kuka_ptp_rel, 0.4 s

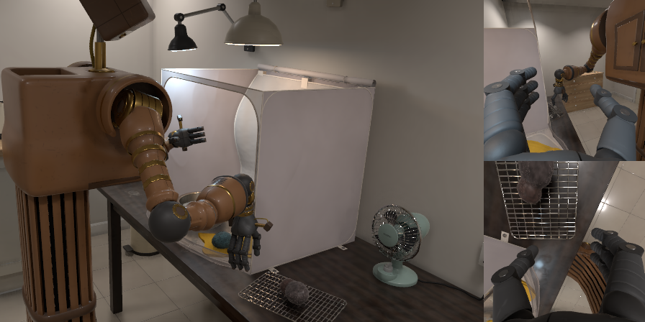R joints -21 54 127 -141 93 4, 356 -415 141, 8 -14 -99, -91 -41 -2, 85, tips 0 -53 145, 23 50 147, 0 51 146, -23 52 147. L joints 7 11 109 120 -94 17, 407 72 416, -25 -93 26, -96 21 -16, 86, tips 0 52 145, 23 -51 147, 0 -51 147, -23 -51 147. Torso joints 833. Camera -422 -1407 816, 57 77 -28, 81 -58 6

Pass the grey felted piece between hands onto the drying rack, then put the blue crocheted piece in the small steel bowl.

R: PTP_REL {A1 -4.50, A2 -15.40, A3 8.04, A4 -8.90, A5 1.74, A6 -16.39}
R: GRIP(85.7)
L: PTP_REL {A1 0.07, A2 -0.14, A3 -0.15, A4 -0.10, A5 -0.13, A6 0.03}
L: GRIP(86.4)
